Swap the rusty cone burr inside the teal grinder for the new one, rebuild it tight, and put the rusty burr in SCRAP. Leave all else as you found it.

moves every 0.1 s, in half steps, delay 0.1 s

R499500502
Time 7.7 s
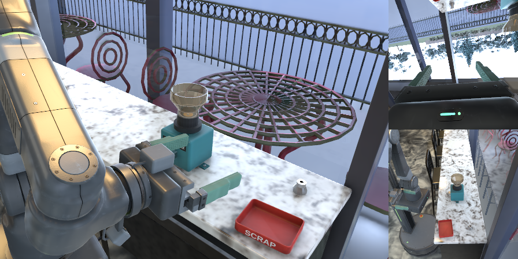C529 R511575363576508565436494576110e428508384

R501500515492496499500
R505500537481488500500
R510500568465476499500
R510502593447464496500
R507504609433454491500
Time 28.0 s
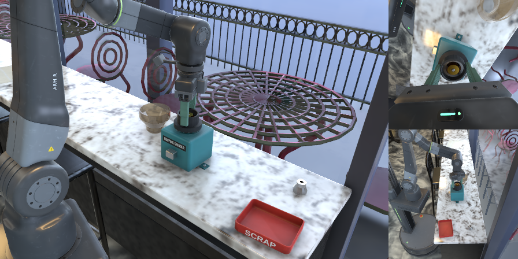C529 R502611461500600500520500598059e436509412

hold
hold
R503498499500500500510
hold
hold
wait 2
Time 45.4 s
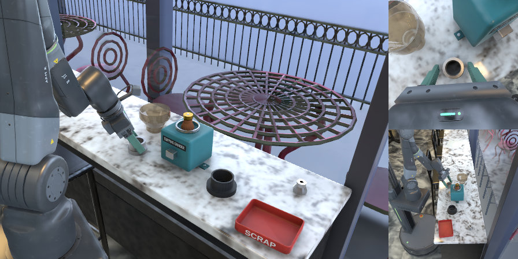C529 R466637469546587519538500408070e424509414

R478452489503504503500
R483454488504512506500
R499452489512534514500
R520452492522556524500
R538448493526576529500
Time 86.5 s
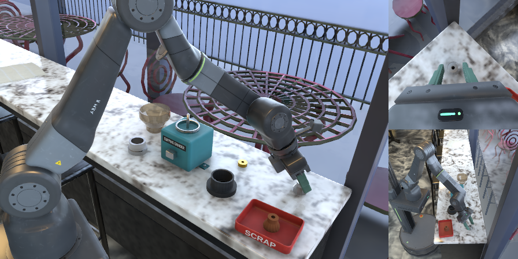C529 R577636428551585511520500402046e478526415

hold
R498498499500500500475
hold
hold
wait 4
R498490499
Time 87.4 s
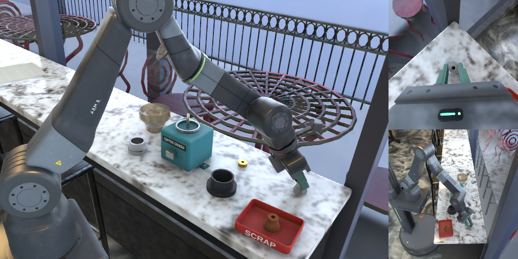C529 R577637428551585511520500402023e478526415

R498480499
R497472501
R496472501
R486470506500496500500
R470468514500494500500
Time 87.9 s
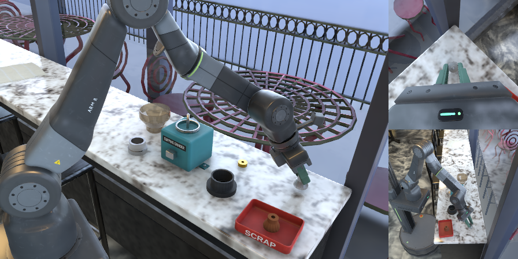C529 R577631428551586511521500402023e476524414

R446462525500490500500
R426454533501486498500
R414448540501484498500
R409448542500484500500
R408450544499484502500
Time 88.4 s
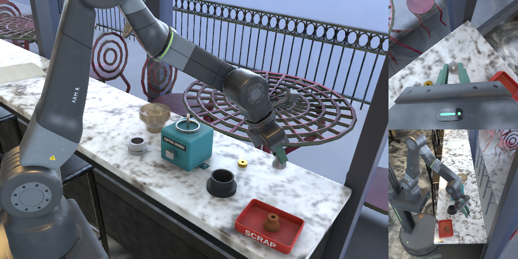C529 R560620435550585517532500405023e460516412

R406452544499482502500
R406454544500482500500
R404454543500482500500
R404454543500482500500
R406456545502482501500
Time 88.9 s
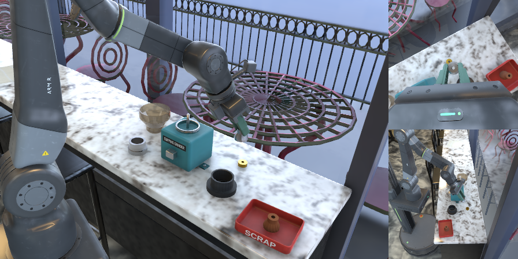C529 R535608447547585524546499411023e437509406

R406458545501484503500
R408460544499484502500
R416466538500484500500
R426474535502486501500
R438484529502490501500
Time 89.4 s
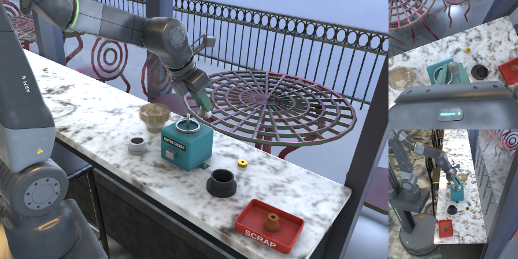C529 R511598458543585530559500419023e419507394

R453494523500492500500
R470506514499494502500
R487514508
R497510503500498500500
hold
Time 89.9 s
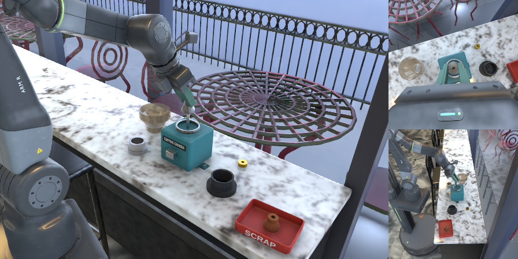C529 R502598462540585533563500422023e416507389

hold
R500500500
hold
R500504500
R500510500
R500516500
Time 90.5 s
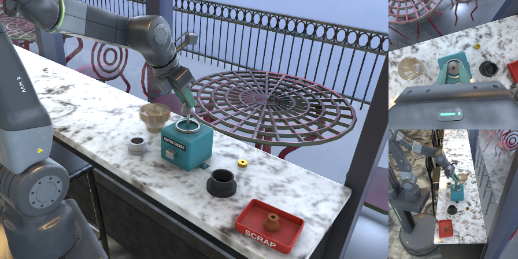C529 R502599462540585533563500423023e416507390

R500520500
R501528498
R501534498
R500534500
R500530500
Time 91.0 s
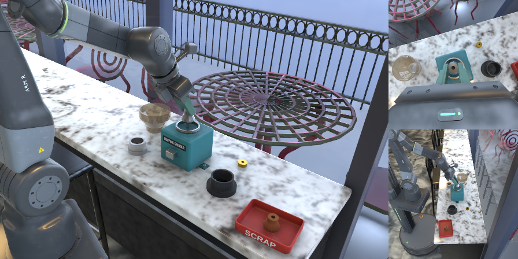C529 R503606462540585533563500422023e419507393

R498524499
R498516499
R498508499
hold
hold
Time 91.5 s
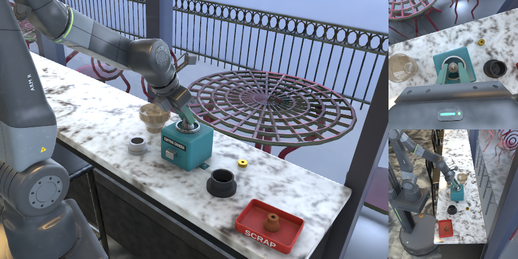C529 R503611462540585533563500422023e421507396

R500500500500500500523
hold
hold
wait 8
R503500499
hold
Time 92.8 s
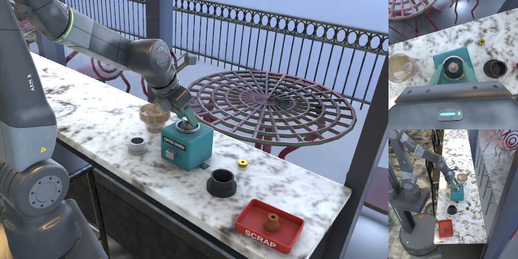C529 R503612462540585533563500422046e421507396

R500500500
hold
R498496499
R492484493
R485470489
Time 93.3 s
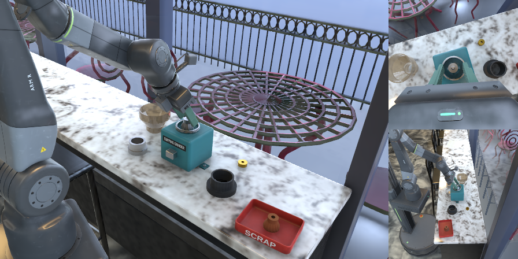C529 R503611462540585533563500422046e421507396

R483464486500498500500
R488464486496494499500
R506470487488482498500
R528474492480468498500
R554482494470450495500
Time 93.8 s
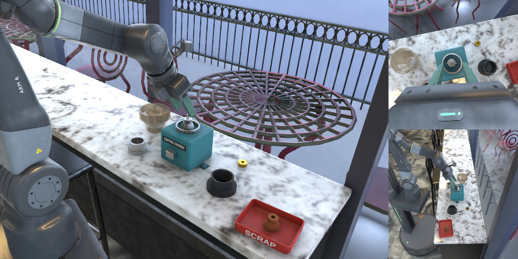C529 R501602458538587532570495429046e415507389

R574490492462436494500
R585502491458424495500
R589516491459416495500
R587532492461414498500
R581546490462412500500
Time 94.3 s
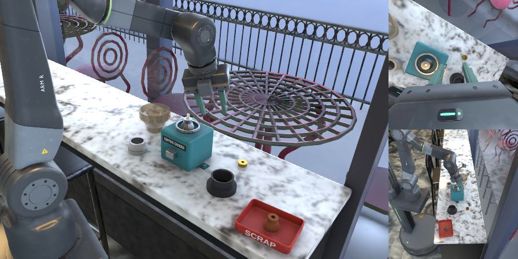C529 R522603457525595521597477492046e430508403

R572558492468410502500
R564568491471410505500
R551574493475410507500
R540578494479412508500
R527572494482424509500
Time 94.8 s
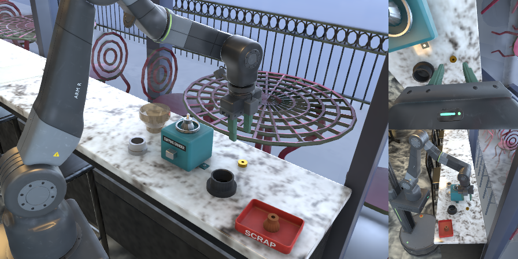C529 R539620455508599508570489571046e457516419

R514562496487436508500
R503546497492456506500
R499532497495474503500
R498516499497488501500
hold
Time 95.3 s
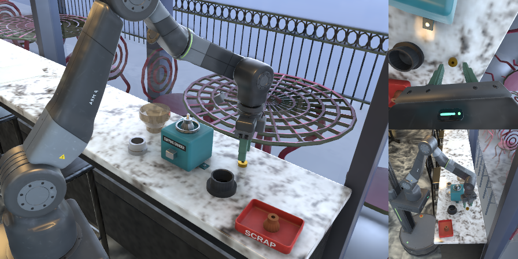C529 R542634454500600500534500594046e469524427

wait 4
R496498499
R496496499
hold
hold
hold
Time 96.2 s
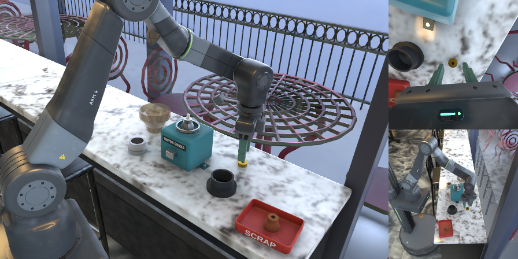C529 R542634454500600500533500594046e470524427

R499518497
R499534497
R499538497
R499530497
R497516497
R498504499
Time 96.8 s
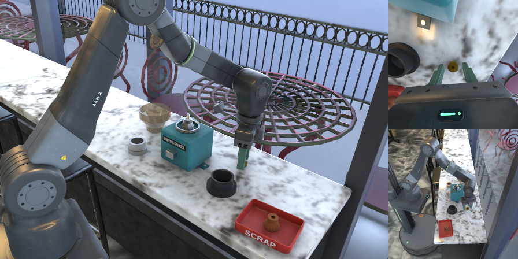C529 R542641454500600500533500594046e473527429

hold
R498498499500500500460
R498498499500500500460
R498498499500500500460
R498498499500500500460
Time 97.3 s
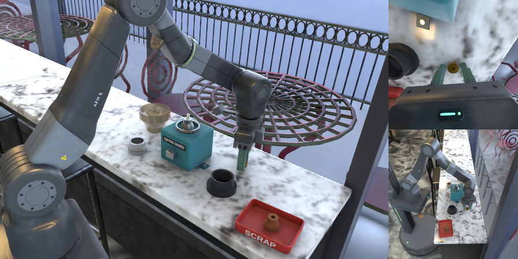C529 R542642454500600500533500594029e473527429

hold
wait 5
R498480499
R496456499500496500500
R489428501500482500500
R478412503500464500500
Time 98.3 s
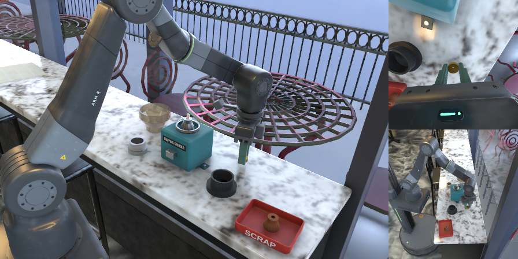C529 R542636454500600500531500595026e471525428

R458406507500456500500
R440410510500454500500
R426420514500452500500
R419432516500452500500
R415442517500454500500
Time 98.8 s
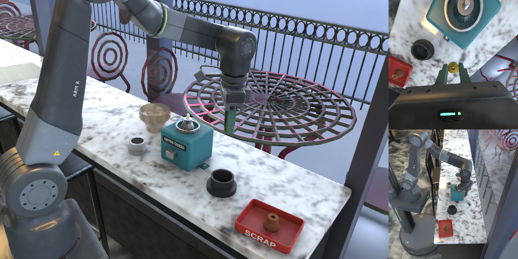C529 R528613457501600500489500599026e454516421

R413450516499456502500
R418462514501460503500
R429472513501466503500
R442484511500474500500
R453494508500480500500
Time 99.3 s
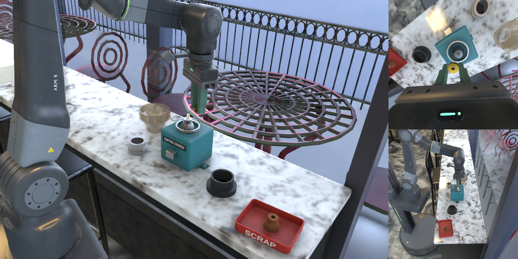C529 R507602460500600500454500589026e437510412

R472504504500488500500
R487510500499494502500
R498510499
R500504500
hold
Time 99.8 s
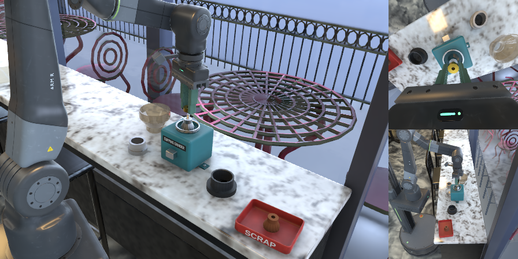C529 R502604461500600499447500585026e434509410

hold
R498504499
R498510499
R501514498
R501514498
R499514497
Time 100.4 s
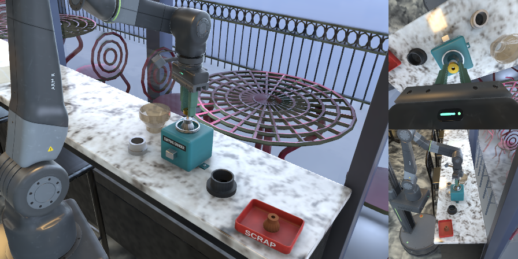C529 R502606461500600499447500585026e435509411

R498512499
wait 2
R498500499
hold
R498500499500508500500
R498500499500546500500
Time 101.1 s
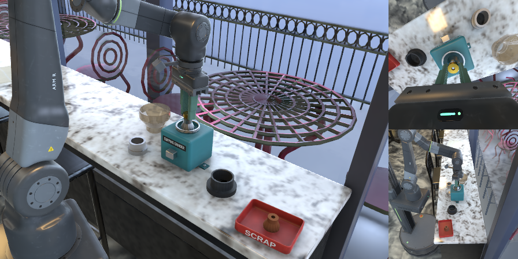C529 R502608461500600499447500585026e435509412

R498500499500588500500
R498500499501608498500
R498500499501612498500
R498500499500614500500
R498500499500614500500
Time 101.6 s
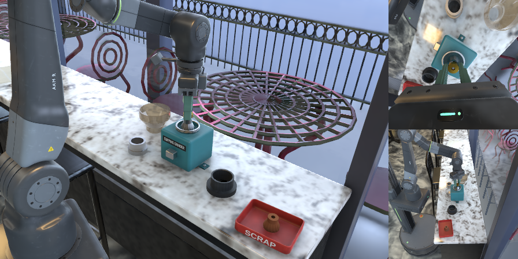C529 R502608461500600500519500598026e435509412

R498500499500612500500
R498500499500612500500
R498500499500614500500
R498500499500614500500
R498500499500614500500
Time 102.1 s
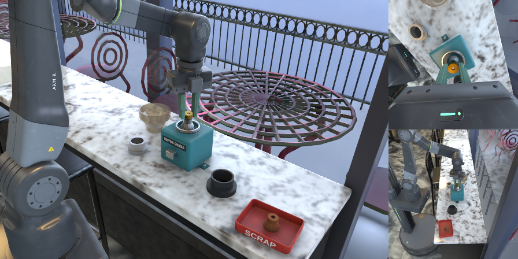C529 R502608461500600500594500533026e435509412

R498500499500614500500
R498500499500612500500
R498500499500612500500
R498500499500614500500
R498500499500614500500
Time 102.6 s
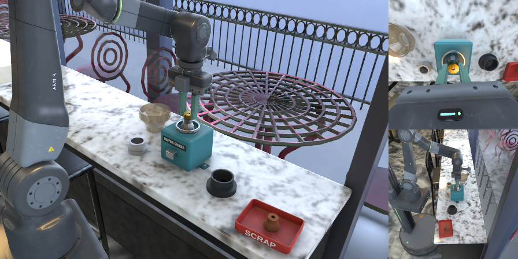C529 R502608461500600500576500435026e435509412

R498500499500614500500
R498500499500612500500
R498500499500612500500
R498500499500614500500
R498500499500614500500
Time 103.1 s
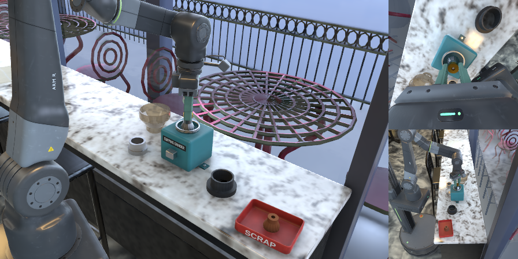C529 R502609461500600500482500402026e435509412

R498500499500614500500
R498500499500612500500
R498500499500606500500
R498500499500568500500
hold
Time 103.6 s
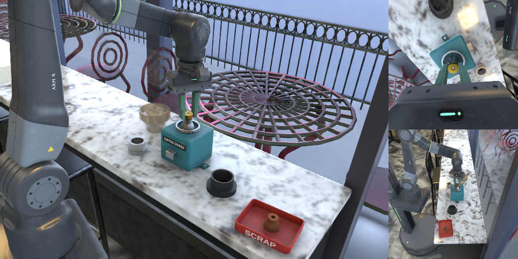C529 R502609461500600500406500465026e435509412

hold
hold
R498500499500500500510
hold
hold
hold
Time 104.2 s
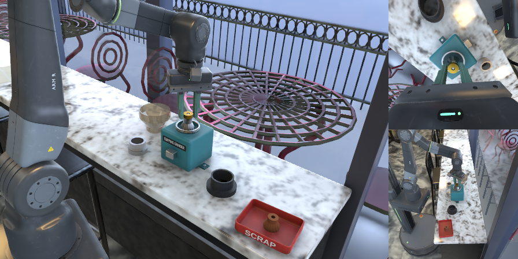C529 R502609461500600500403500475036e435509412

hold
hold
R500500500500476500500
R498500499500430500500
R498498499500398500500
R499498497500388500500
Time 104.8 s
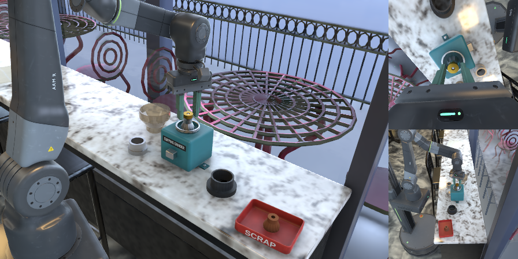C529 R502609461500600500417500445036e435509412

R501498498500388500500
R500500500500388500500
R498500499500386500500
R498500499500386500500
R499498497500388500500
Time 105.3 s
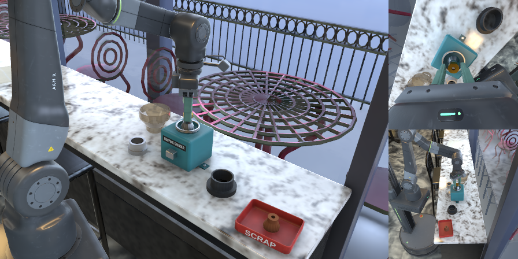C529 R502609461500600500506500400036e435509412

R501498498500388500500
R499498497500386500500
R498500499500386500500
R498500499500388500500
R500500500500388500500
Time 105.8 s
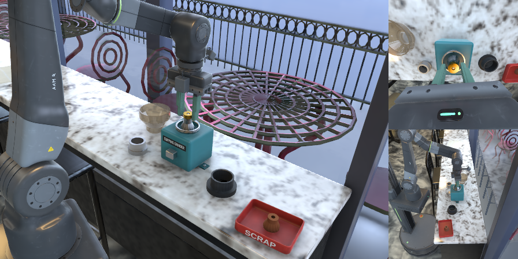C529 R502609461500600500589500455036e435509412

R501498498500386500500
R499498497500386500500
R498500499501388498500
R498500499501388498500
R498498499500386500500
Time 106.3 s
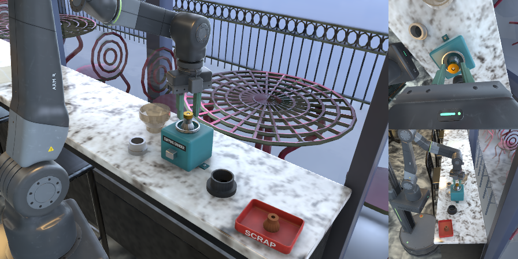C529 R502609461500600500584500554036e435509412

R499498497500386500500
R501500498500388500500
R500500500500388500500
R498500499500386500500
R498498499500386500500
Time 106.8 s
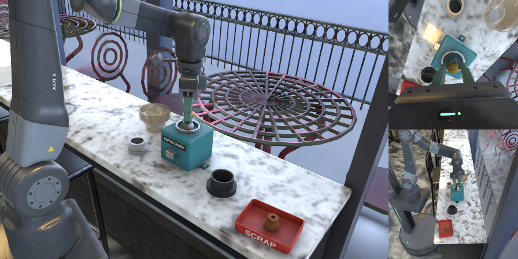C529 R502609462500600500495500600036e435509412

R499498497500412500500
R501500498500456500500
hold
R498498499
R498498499500502500464
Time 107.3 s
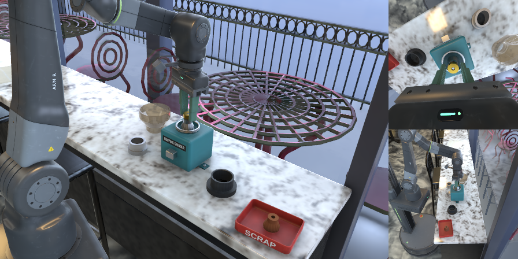C529 R502609461500600500447500585036e435509412

hold
hold
hold
hold
hold
R498500499500524500500
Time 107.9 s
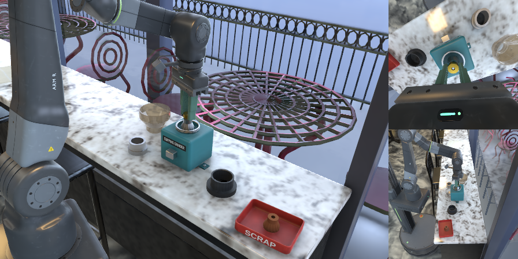C529 R502609461500600499447500585025e435509412

R498500499500568500500
R498500499500602500500
R498500499500612500500
R498500499500612500500
R498500499500614500500
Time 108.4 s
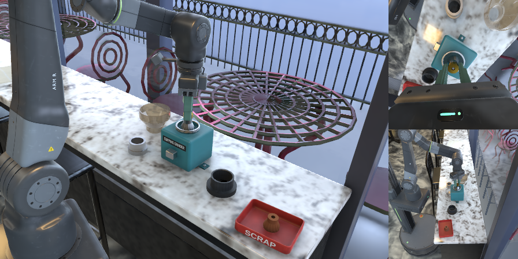C529 R502609461500600500519500598025e435509412

R498500499500614500500
R498500499500614500500
R498500499500612500500
R498500499500612500500
R498500499500614500500
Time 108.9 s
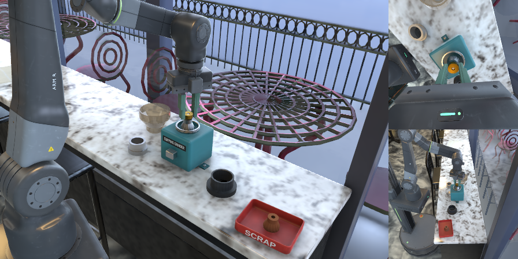C529 R502609461500600500594500533025e435509412

R498500499500614500500
R498500499500614500500
R498500499500612500500
R498500499500612500500
R498500499500614500500
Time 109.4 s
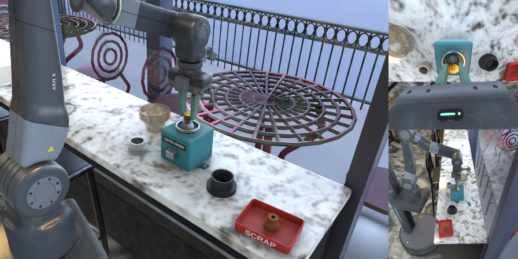C529 R502609461500600500576500435025e435509412

R498500499500614500500
R498500499500614500500
R498500499500612500500
R498500499500612500500
R498500499500614500500
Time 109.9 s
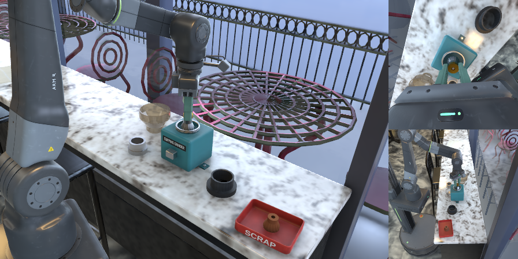C529 R502609461500600500482500402025e435509412

R498500499500614500500
R498500499500614500500
R498500499500614500500
R498500499500588500500
R498500499500544500500
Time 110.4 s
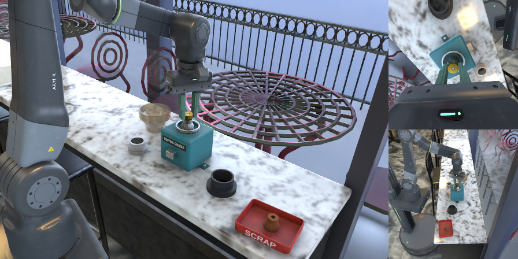C529 R502609461500600500406500465025e435509412

hold
hold
R498500499500500500511
hold
hold
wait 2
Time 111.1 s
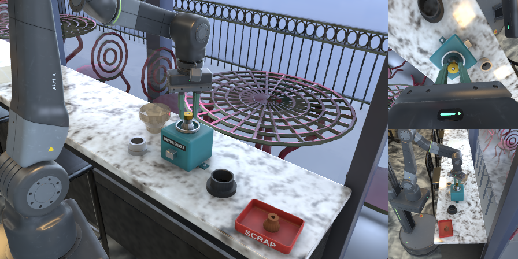C529 R502609461500600500403500476029e435509412

hold
R498498499500492500500
R498498499500452500500
R500498500500410500500
R500500500500392500500
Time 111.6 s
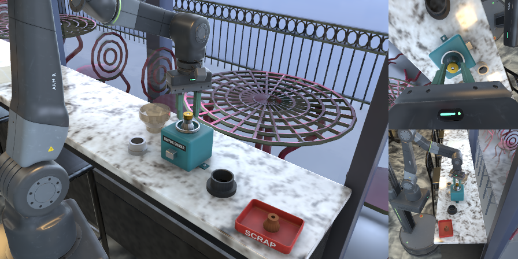C529 R502609461500600500412500453036e435509412

R501500498500388500500
R499500497500386500500
R499498497500386500500
R498498499500388500500
R498498499500388500500
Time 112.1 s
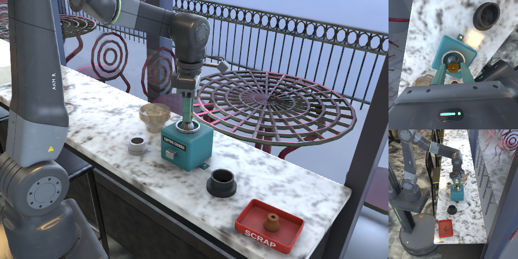C529 R502609461500600500495500400036e435509412

R498500499500386500500
R501500498500386500500
R501500498500388500500
R498498499500388500500
R498498499500386500500
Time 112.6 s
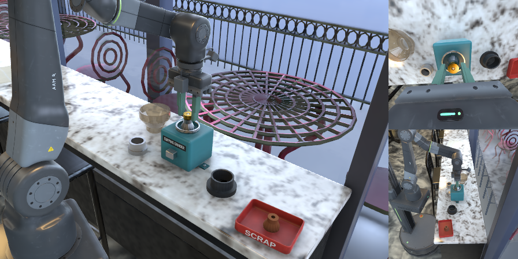C529 R502609461500600500584500446036e435509412

R498500499500386500500
R501500498498388499500
R501500498498388499500
R498498499500386500500
R498498499500386500500
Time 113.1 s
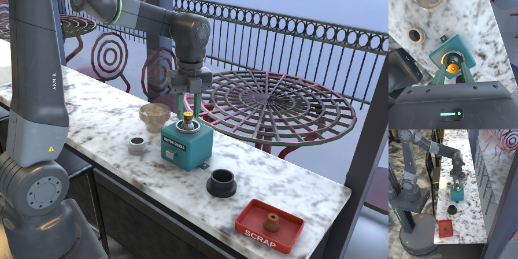C529 R502609461500600500589500545036e436509412

R499500497500388500500
R499500497500388500500
R498500499500388500500
R500498500500386500500
R500498500500386500500
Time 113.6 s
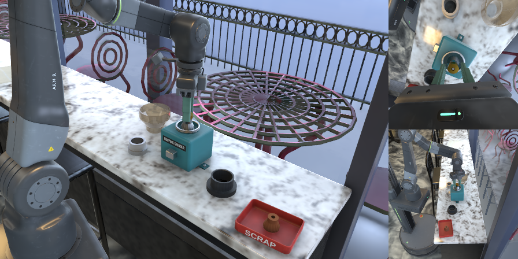C529 R502609461500600499506501600036e435509412

R499500497502394501500
R499500497502434501500
R499498497500476500500
R500498500
R500500500500500500464
